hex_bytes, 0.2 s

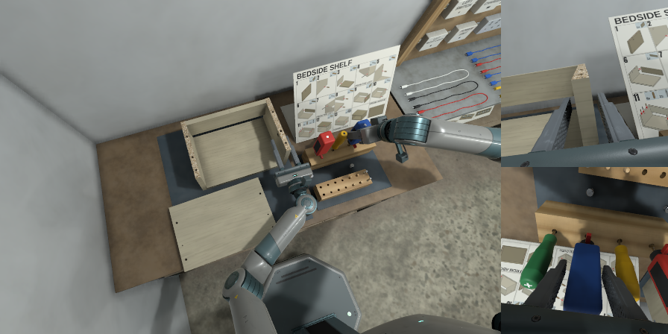R 382 800 430, -14 88 45, -95 0 -30, 61. L 115 856 421, -30 0 95, 95 1 30, 45. Base. Camera 1810, 0 94 35, 100 0 0

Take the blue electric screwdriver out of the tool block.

7FE7FD808800800800868800800800800800800A64800800800
